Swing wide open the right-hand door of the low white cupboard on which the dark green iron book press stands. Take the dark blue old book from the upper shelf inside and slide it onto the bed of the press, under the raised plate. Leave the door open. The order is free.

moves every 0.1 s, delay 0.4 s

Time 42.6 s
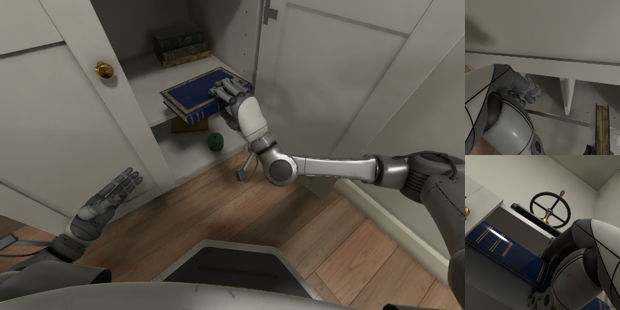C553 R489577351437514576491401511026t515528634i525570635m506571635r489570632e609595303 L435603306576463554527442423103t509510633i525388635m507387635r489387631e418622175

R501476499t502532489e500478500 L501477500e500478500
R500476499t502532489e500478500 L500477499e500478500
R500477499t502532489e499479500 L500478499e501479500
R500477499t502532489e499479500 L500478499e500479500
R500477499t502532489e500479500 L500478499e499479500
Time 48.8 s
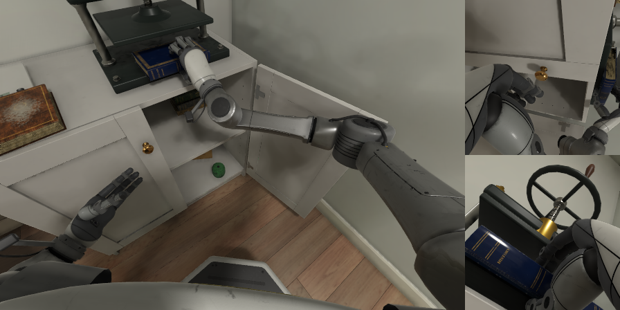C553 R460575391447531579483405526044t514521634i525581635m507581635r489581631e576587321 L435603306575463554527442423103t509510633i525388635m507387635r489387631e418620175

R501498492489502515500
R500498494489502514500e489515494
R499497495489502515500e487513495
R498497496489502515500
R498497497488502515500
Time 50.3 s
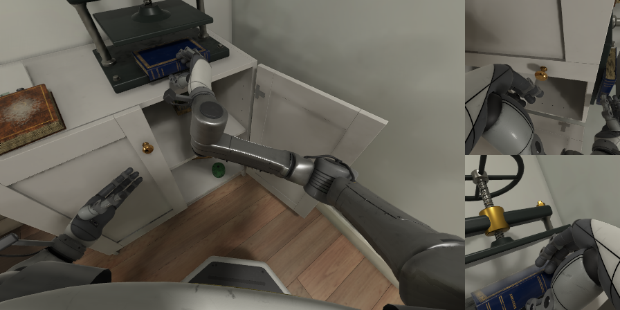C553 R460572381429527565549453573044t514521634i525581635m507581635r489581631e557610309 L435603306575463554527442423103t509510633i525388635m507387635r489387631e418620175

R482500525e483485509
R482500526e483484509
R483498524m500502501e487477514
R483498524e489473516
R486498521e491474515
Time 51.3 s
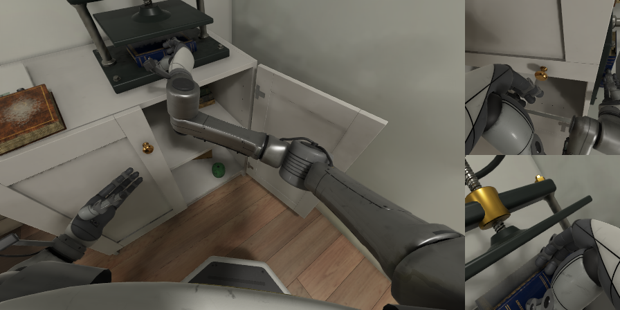C553 R445572401427524564556467576043t514521634i525581635m506579635r489581631e542595317 L435603306575463554527442423103t509510633i525388635m507387635r489387631e419620175

R508498489m500503500
R516498478t500499500i500501500m500505500r500501500
R522497470t499495500i500504500m500504499r500505500e523515495
R524496465t499492500i500508500m500506499r500508500e525515494
R525495463t498490500i500510500m500508499r500510500e525516493
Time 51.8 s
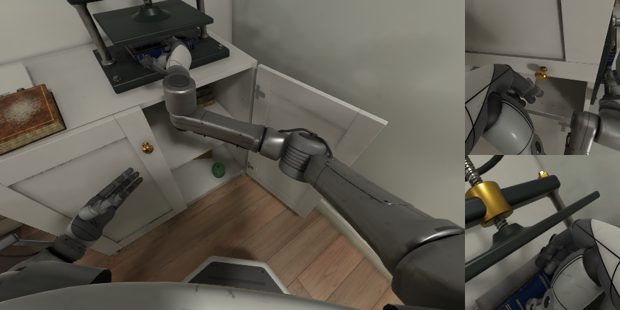C553 R444572402427524564555467576044t514521634i525581635m506581636r489581631e543595318 L435604306575463554527442423103t509510633i525388635m507387635r489387631e419620175

R526495461t498489500i500511500m500510500r500511500e524515492
R526494461t498489500i500511500m500510500r500511500e523514492
R525493463t498489499i500511500m500511500r500511500e521512492
R521495470t498489500i500511500m500511500r500511500e516509493
R515496478t498489500i500510500m500511500r500510500
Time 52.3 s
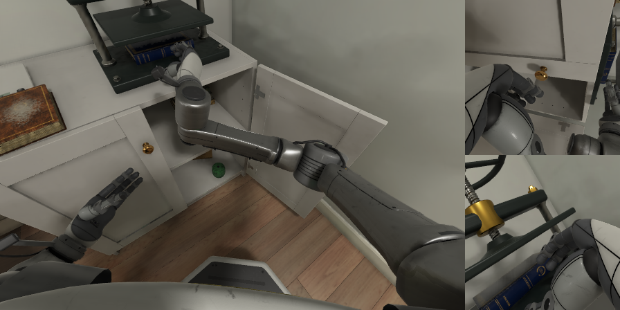C553 R455571385427524564556467576062t512512634i525590635m506591635r489591631e556603314 L435604306575463554527442423103t509510633i525388635m507387635r489387631e419620175

R508497488t499490499m500510500r500508500
Ri499503500r500506500
Ri500503499
R501499499
hold
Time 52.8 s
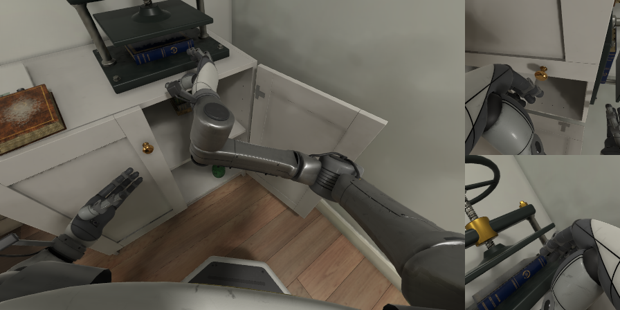C553 R466568370427524564555467576099t509493634i525608635m506608636r489608632e564607311 L435604306575463554527442423103t509510633i525388635m507387635r489387631e418621175

Ri500501500
hold
hold
hold
hold
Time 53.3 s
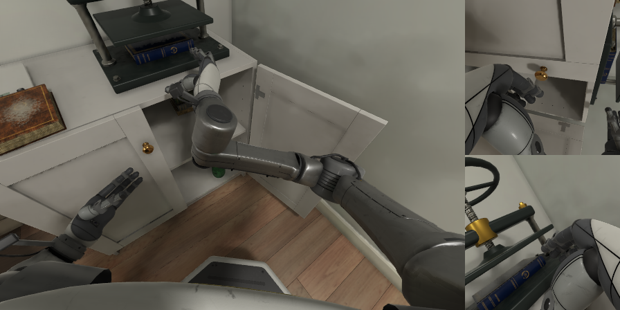C553 R466568370427524564555467576104t509490633i525612634m506613635r489613632e564607311 L435604306575463554527442423103t509510633i525388635m507387635r489387631e418620175

hold
hold
hold
hold
hold
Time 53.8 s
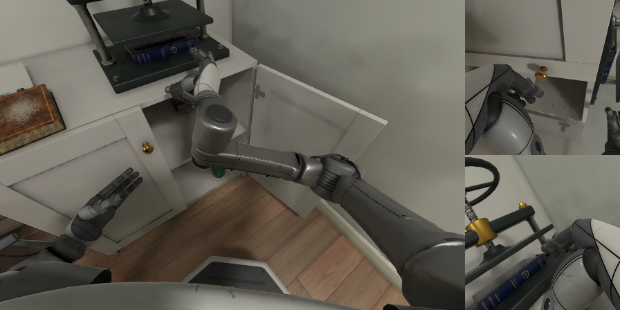C553 R466568370427524564555467576104t509490633i525612635m506613635r489613632e564607311 L435604306575463554527442423103t509510633i525388635m507387635r489387631e419620175

hold
hold
hold
hold
hold
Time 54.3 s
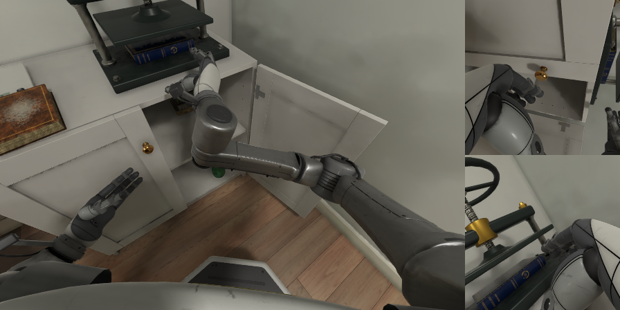C553 R466568370427524564555467576104t509490633i525612635m506613635r489613632e564607311 L435604306575463554527442423103t509510633i525388635m507387635r489387631e419620175

done
